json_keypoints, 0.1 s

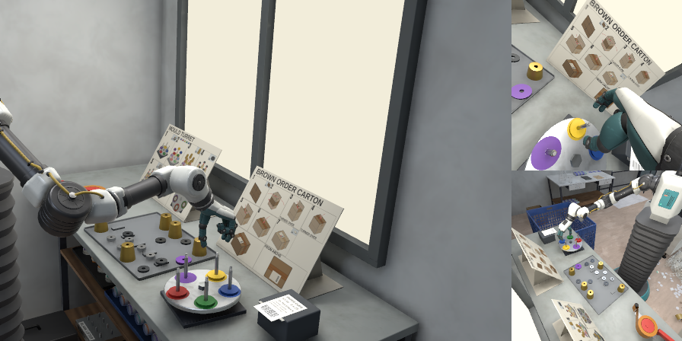R 464 -547 166, 0 0 -100, 97 -24 0, 59, tips 15 10 124, 24 83 126, 6 84 125, -9 40 66, -21 39 60. Base. Camera -619 -1399 827, 79 53 -31, 58 -81 7
{"arm": {"points": [464.3, -547.4, 286.2, 426.0, -537.7, 166.3, 502.1, -556.8, 166.1], "thumb": [15.1, 9.9, 124.5], "index": [23.5, 83.3, 125.7], "middle": [6.0, 83.5, 125.3], "ring": [-9.5, 40.1, 65.7], "little": [-21.5, 38.8, 59.7]}, "base": [0.0, 0.0, 0.000]}

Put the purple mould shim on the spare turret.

{"arm": {"points": [486.7, -491.4, 281.5, 448.6, -479.9, 161.6, 524.1, -502.8, 161.4], "index": [23.5, 83.5, 125.7], "middle": [5.9, 84.1, 125.3], "ring": [-9.5, 40.0, 65.2], "little": [-21.3, 39.0, 59.2]}, "base": [-0.1, 0.0, -0.001]}
